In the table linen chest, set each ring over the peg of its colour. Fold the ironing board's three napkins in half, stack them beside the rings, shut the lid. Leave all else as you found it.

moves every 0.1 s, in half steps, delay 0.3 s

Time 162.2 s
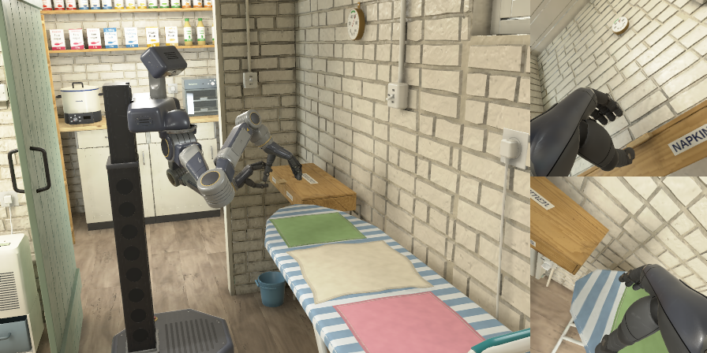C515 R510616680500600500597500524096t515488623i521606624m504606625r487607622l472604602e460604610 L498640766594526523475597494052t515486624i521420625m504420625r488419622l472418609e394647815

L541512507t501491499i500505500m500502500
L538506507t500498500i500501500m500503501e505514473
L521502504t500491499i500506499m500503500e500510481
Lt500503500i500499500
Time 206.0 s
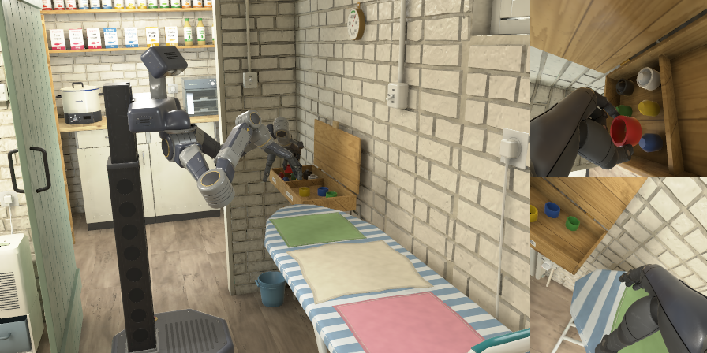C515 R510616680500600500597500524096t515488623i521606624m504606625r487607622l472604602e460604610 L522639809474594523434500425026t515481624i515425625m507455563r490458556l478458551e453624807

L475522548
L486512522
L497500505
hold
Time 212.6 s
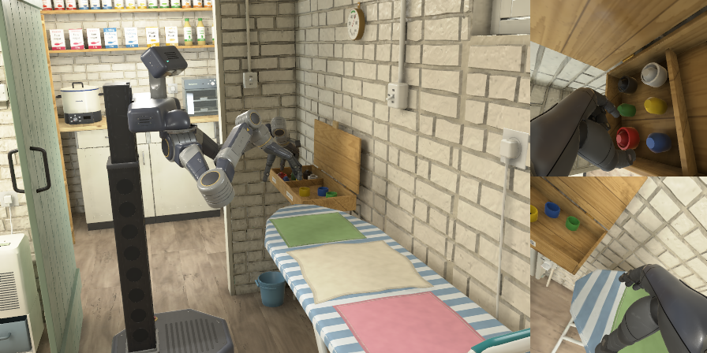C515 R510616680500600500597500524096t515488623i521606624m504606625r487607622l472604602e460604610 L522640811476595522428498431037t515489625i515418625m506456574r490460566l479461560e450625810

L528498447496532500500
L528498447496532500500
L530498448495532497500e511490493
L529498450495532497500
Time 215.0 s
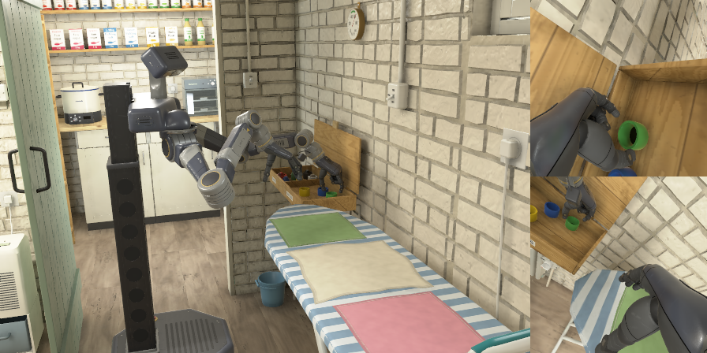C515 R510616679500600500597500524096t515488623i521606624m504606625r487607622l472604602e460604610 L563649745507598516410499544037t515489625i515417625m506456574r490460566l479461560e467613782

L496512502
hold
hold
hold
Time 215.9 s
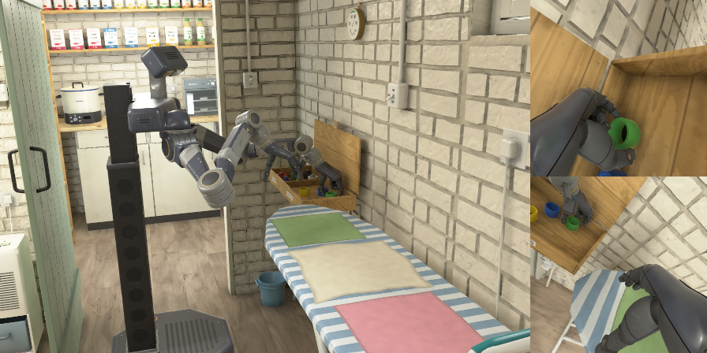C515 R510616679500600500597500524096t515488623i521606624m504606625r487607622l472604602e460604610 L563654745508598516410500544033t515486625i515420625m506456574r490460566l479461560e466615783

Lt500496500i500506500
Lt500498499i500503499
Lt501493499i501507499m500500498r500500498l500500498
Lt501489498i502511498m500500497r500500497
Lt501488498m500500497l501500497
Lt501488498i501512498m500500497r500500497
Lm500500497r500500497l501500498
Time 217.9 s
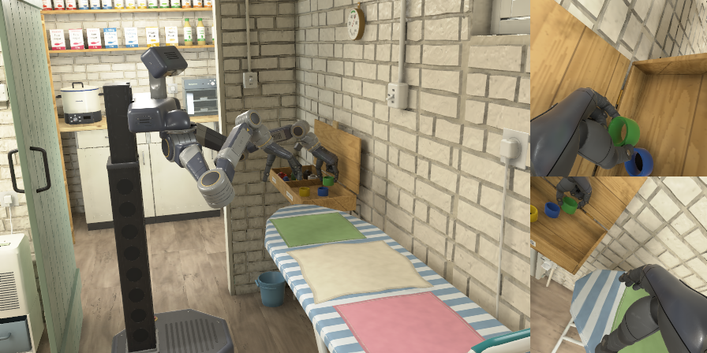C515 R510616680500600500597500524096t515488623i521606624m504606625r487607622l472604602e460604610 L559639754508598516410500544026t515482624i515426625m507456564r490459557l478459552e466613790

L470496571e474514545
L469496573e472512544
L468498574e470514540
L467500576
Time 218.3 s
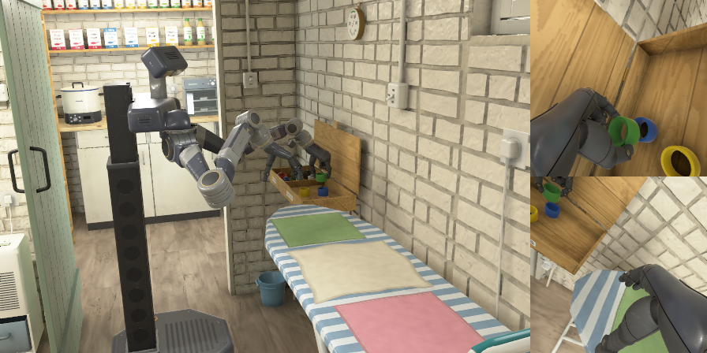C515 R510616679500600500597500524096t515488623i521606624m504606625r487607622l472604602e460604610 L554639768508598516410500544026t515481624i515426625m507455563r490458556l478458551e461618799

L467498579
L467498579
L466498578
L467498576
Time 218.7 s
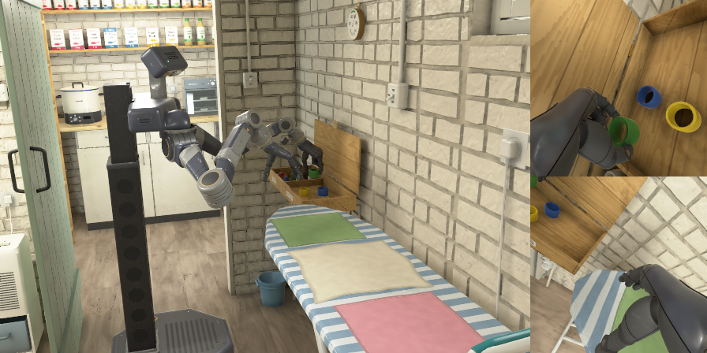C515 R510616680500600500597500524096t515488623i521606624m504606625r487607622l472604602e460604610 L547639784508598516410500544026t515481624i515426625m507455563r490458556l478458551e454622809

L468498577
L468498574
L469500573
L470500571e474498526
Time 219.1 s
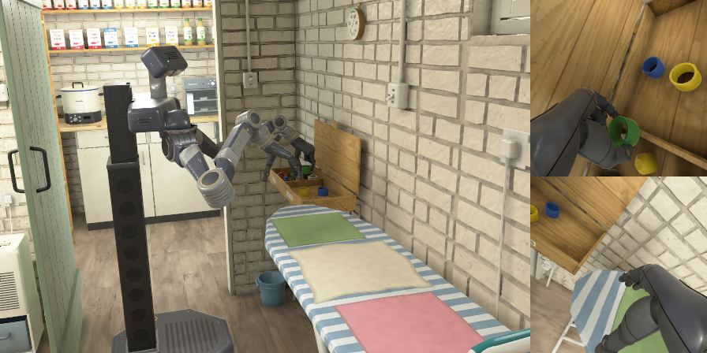C515 R510616680500600500597500524096t515488623i521606624m504606625r487607622l472604602e460604610 L540639801508598516410500544026t515481624i515426625m507455563r490458556l478458551e446624815

L471506569
L471518565
L478520547
L489510521
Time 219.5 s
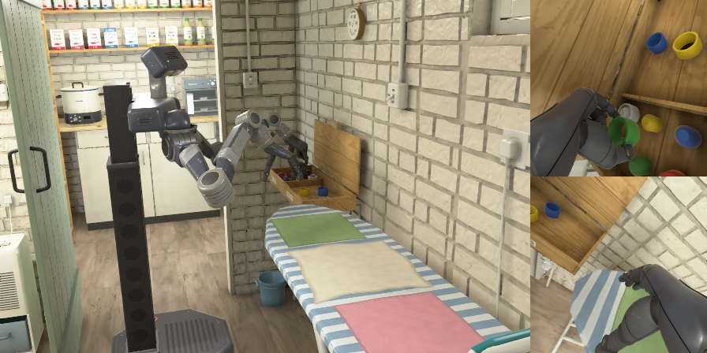C515 R510616680500600500597500524096t515488623i521606624m504606625r487607622l472604602e460604610 L533639817508598516410500544026t515481624i515426625m507455563r490458556l478458551e440625821

hold
hold
hold
hold
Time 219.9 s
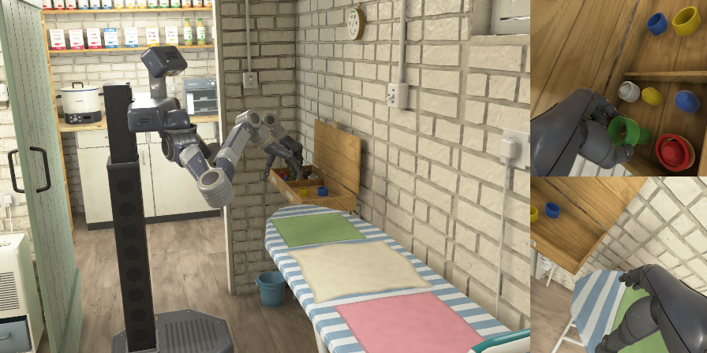C515 R510616680500600500597500524096t515488623i521606624m504606625r487607622l472604602e460604610 L529642828508598516410500544026t515481624i515426625m507455563r490458556l478458551e436627823

hold
L498498499
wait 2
L498500499
L497506501
L497510501
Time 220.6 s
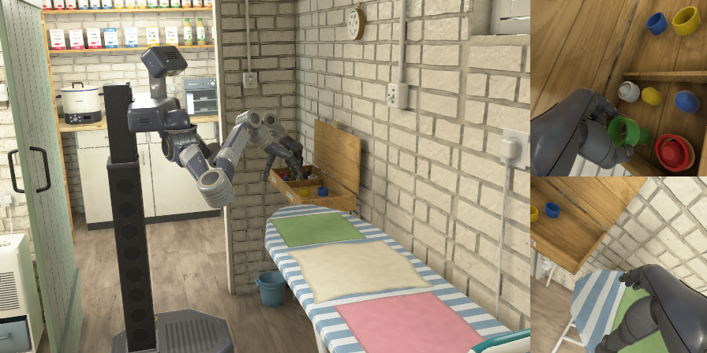C515 R510616680500600500597500524096t515488623i521606624m504606625r487607622l472604602e460604610 L529642827507598516410500544026t515481624i515426625m507455563r490458556l478458551e436627823

L497510501
L497510501
L497510501
L497510501
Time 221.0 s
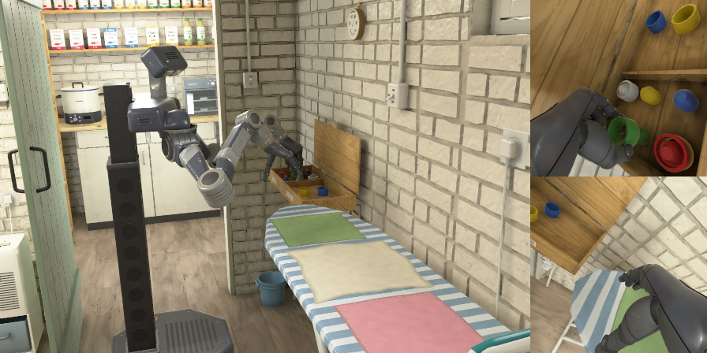C515 R510616680500600500597500524096t515488623i521606624m504606625r487607622l472604602e460604610 L529644828508598516410500544026t515481624i515426625m507455563r490458556l478458551e436627823

L498510499
L498510499
L498510499
L497510501
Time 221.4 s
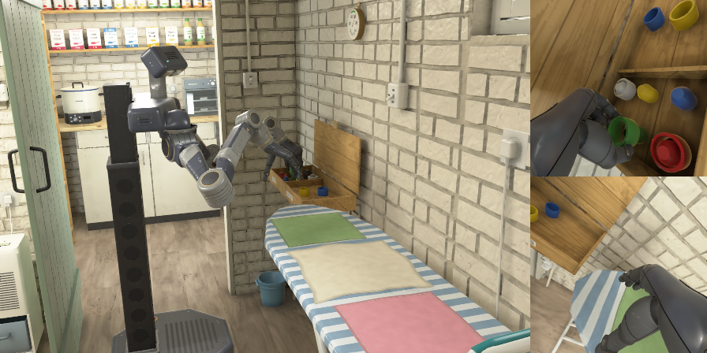C515 R510616680500600500597500524096t515488623i521606624m504606625r487607622l472604602e460604610 L529646828507598516410500544026t515481624i515426625m507455563r490458556l478458551e435629822

L497508501
L497508501
L498510499
L498510499
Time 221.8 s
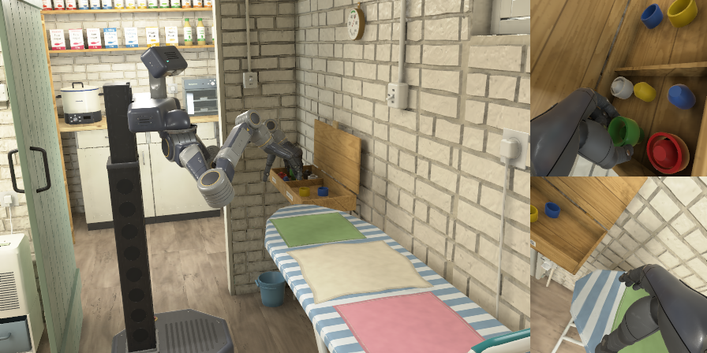C515 R510616680500600500597500524096t515488623i521606624m504606625r487607622l472604602e460604610 L529649828507598516410500544026t515481624i515426625m507455563r490458556l478458551e434630822

L498510499
L498510499
L497510501
L497508501t502488498r500499500
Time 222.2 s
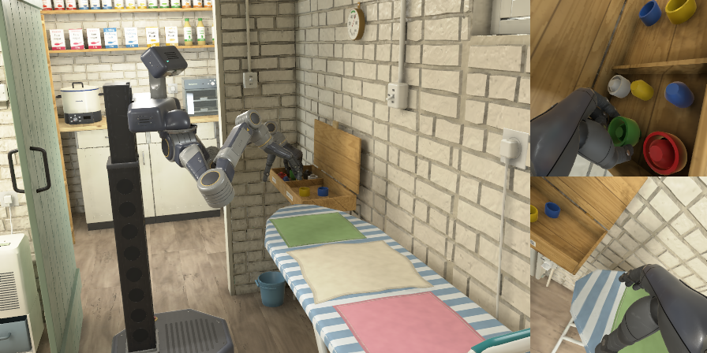C515 R510616680500600500597500524096t515488623i521606624m504606625r487607622l472604602e460604610 L529651828507598516410500544026t515481624i515426625m507455563r490458556l478458551e434631821

hold
hold
hold
Lt500494499i501506499
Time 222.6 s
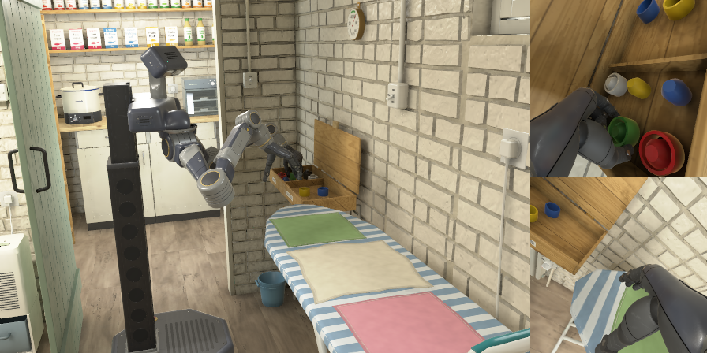C515 R510616680500600500597500524096t515488623i521606624m504606625r487607622l472604602e460604610 L529654828507598516410500544026t515481624i515426625m507455563r490457556l478458551e433632820

Lt499500500i500501500
Lt500502500i500498500
Lt500503500i500497500
Lt500503500i500497500
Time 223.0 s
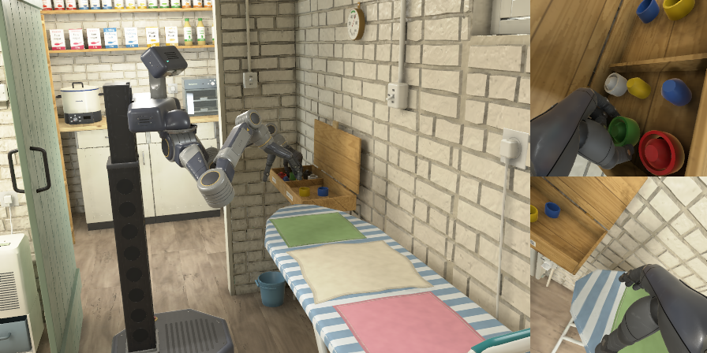C515 R510616680500600500597500524096t515488623i521606624m504606625r487607622l472604602e460604610 L529654828507598516410500544026t516482624i515426625m507455563r490457556l478458551e433632820

hold
L500496500t500501500i500498500m500501504r500500503l500500502
L500482500m500500506r500502506l501502505
L498466499498500499500m500500506r500501504l500501503
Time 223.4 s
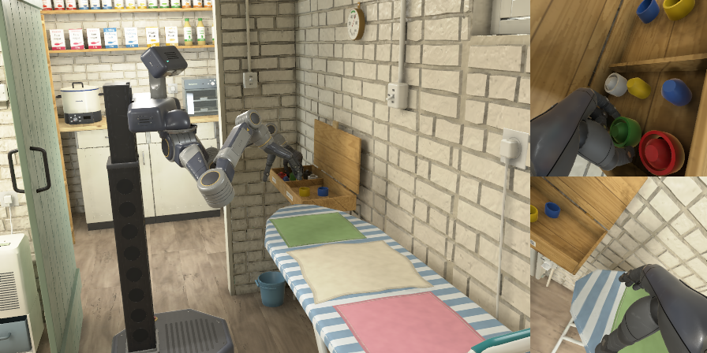C515 R510616680500600500597500524096t515488623i521606624m504606625r487607622l472604602e460604610 L529653828507598516410500544031t515485624i515422625m507455563r490457556l478458551e433632820

L497458498m500500506r500502505l501502505
L497460498m500501505r500501504
L499460494r500502503
L501462491m500500502r500500502l500500502
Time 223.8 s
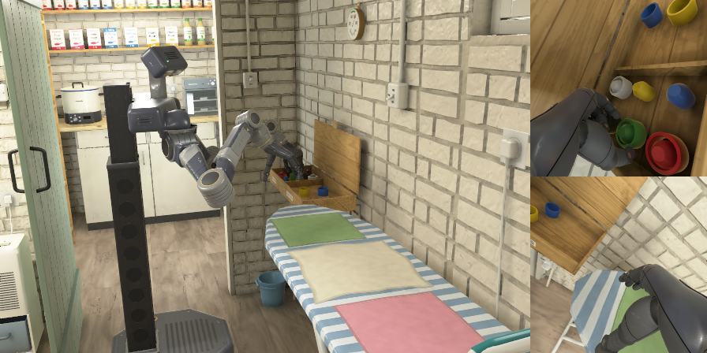C515 R510616680500600500597500524096t515488623i521606624m504606625r487607622l472604602e460604610 L529649827508599515410500544032t515486624i515421625m507455569r490458561l478460555e434630821

L501476494r500500502
hold
hold
hold
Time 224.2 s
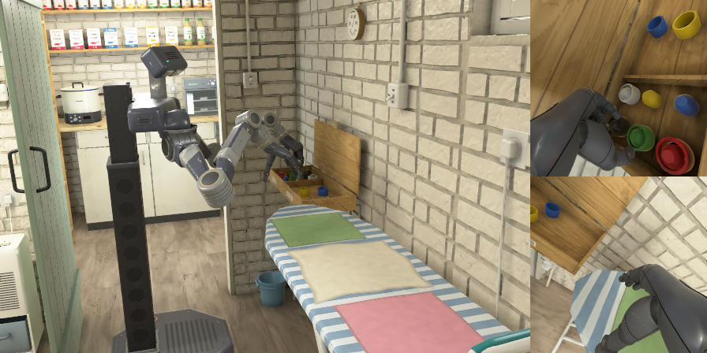C515 R510616680500600500597500524096t515488623i521606624m504606625r487607622l472604602e460604610 L529640826508599515410501544032t515486624i515421625m507456574r490460565l478461559e436627823

hold
L502496459t500504500i500496500e503502495
L506492419
L508492404
L508492408t500501500
L507494413
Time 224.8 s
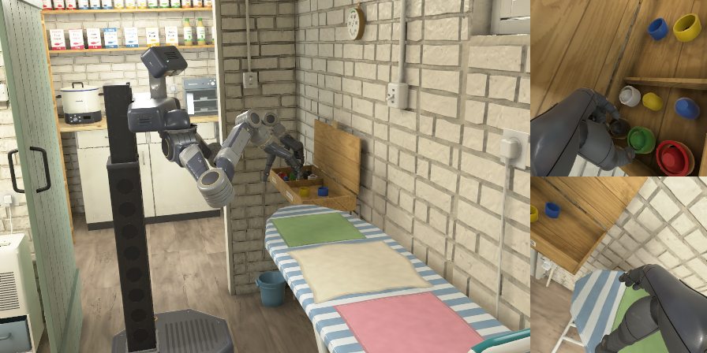C515 R510616680500600500597500524096t515488623i521606624m504606625r487607622l472604602e460604610 L530640823508599515410500544033t515486624i515420625m507456574r490460566l478461560e437627822

L507496417
L506496419
L507496422
L507498424e522494480
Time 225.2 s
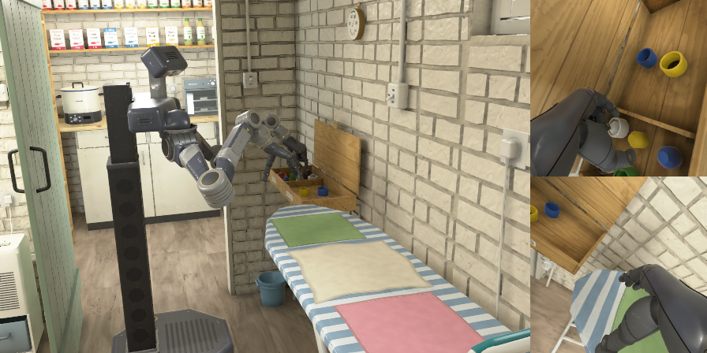C515 R510616680500600500597500524096t515488623i521606624m504606625r487607622l472604602e460604610 L532639802508598515410500544038t515489624i515417625m507456574r490460566l478461560e441629817

L506498426
L504500429
L505506432
L505528435
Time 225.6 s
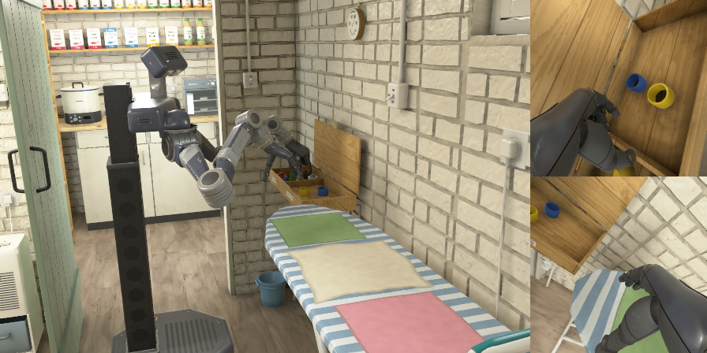C515 R510616680500600500597500524096t515488623i521606624m504606625r487607622l472604602e460604610 L534638785508599515410500544038t515489624i515417625m507456574r490460566l478461560e446628812

L503548443
L502544466
L499530490
L497524501
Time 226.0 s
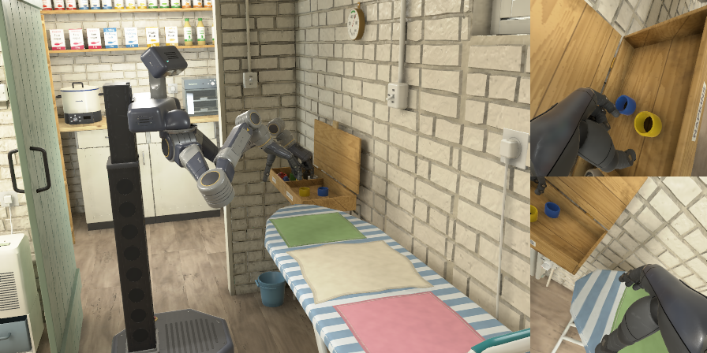C515 R510616680500600500597500524096t515488623i521606624m504606625r487607622l472604602e460604610 L536641769508599515410500544038t515489624i515417625m507456574r490460566l478461560e450629805

L498522503
L498524503
L497522501
L497512501
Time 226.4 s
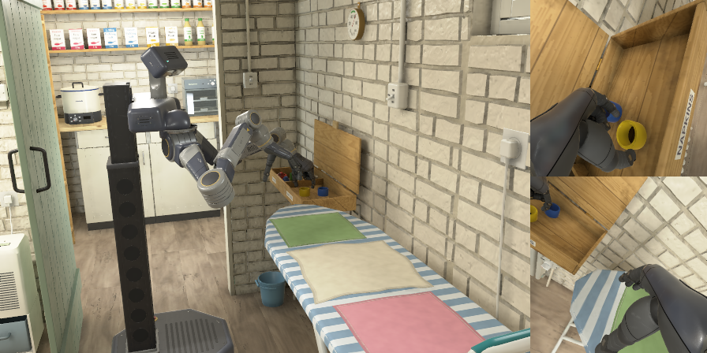C515 R510616680500600500597500524096t515488623i521606624m504606625r487607622l472604602e460604610 L536649764508599515410500544038t515489624i515417625m507456574r490460566l478461560e448632803

hold
hold
hold
hold
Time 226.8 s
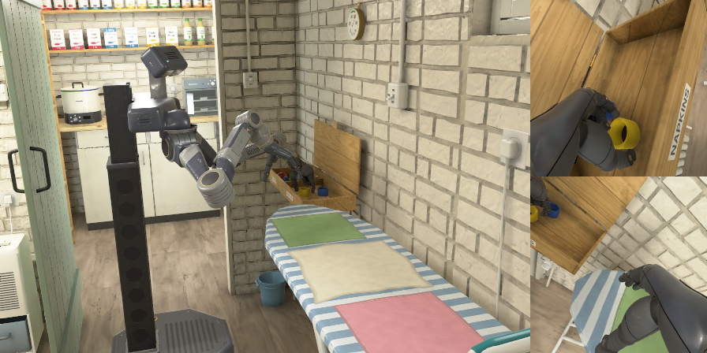C515 R510616680500600500597500524096t515488623i521606624m504606625r487607622l472604602e460604610 L536654764508599515410500544038t515489624i515417625m507456574r490460566l478461560e446634802

hold
L498498503
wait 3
Lt500494500i500505500
hold
Li500505500
Lt500496500i500505500
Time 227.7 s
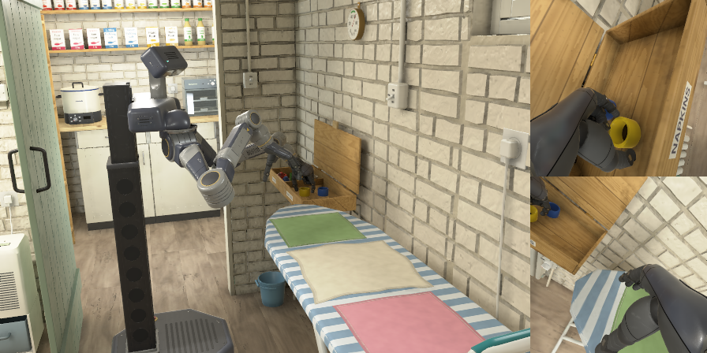C515 R510616680500600500597500524096t515488623i521606624m504606625r487607622l472604602e460604610 L536654765508599515410500544038t515489624i515417625m507456574r490460566l478461560e446634802

Lt500497500i500505500
Lt500497500i500505500
Lt500499500i500502500
Lt500494499i501506499m500500499r500500498l501500499
Lt501489498i502510498m500500497r500500497l501500497
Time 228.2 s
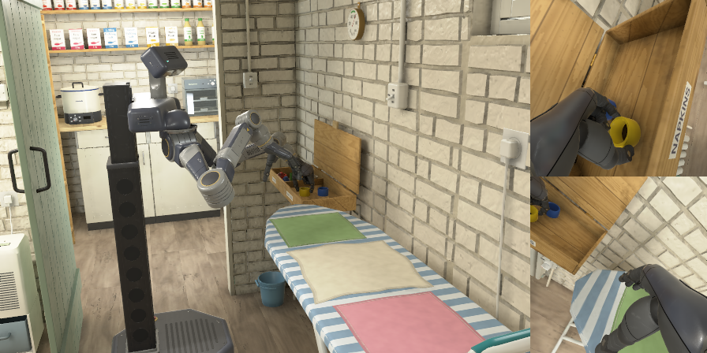C515 R510616680500600500597500524096t515488623i521606624m504606625r487607622l472604602e460604610 L536654765508599515410500544028t515483624i515425625m507456574r490460566l478461560e446634802

Lt501489498i502511498
Lt501488498i501512498m500500497r500500497l501500497
Lm500500497r500500497
Lm500500497l500500498
Lm500500497r500500497l500500498
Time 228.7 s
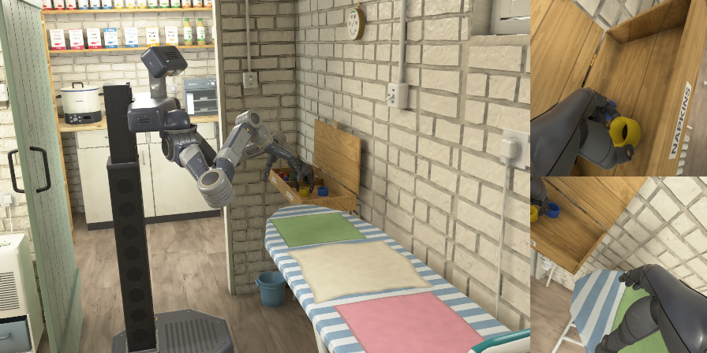C515 R510616680500600500597500524096t515488623i521606624m504606625r487607622l472604602e460604610 L536654765508599515410500544026t515482624i516426625m507456571r490460564l479461557e446634802

hold
L497482501m500500497r500499497l500499498
L497452501
L498434511m500500497r500499498l500499498
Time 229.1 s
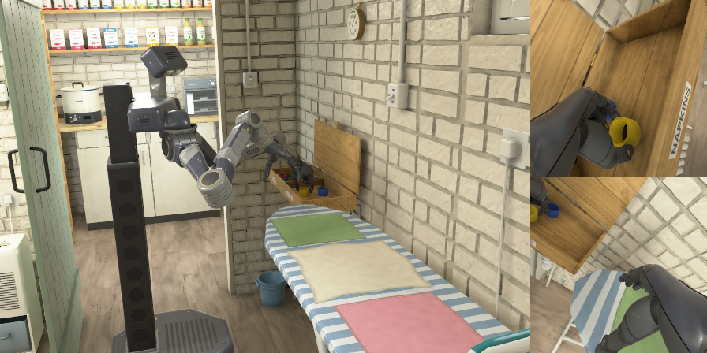C515 R510616680500600500597500524096t515488623i521606624m504606625r487607622l472604602e460604610 L536654765508599515410500544026t515482624i515426625m507456567r490460560l479461554e446634802

L496434528e518468521
L495452546e507474526
L494476555m500499499r499499499l500499499
L494490562
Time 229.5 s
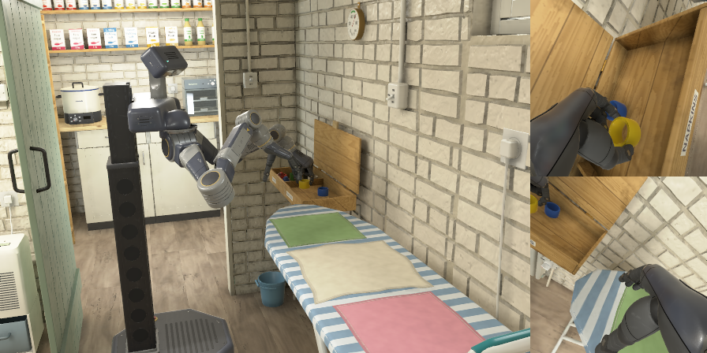C515 R510616679500600500597500524096t515488623i521606624m504606625r487607622l472604602e460604610 L536644766508599515410500544026t515482624i515426625m507456564r490459557l478459552e449631803

L494496570
L494498574r500498499
L495498577
L495498577
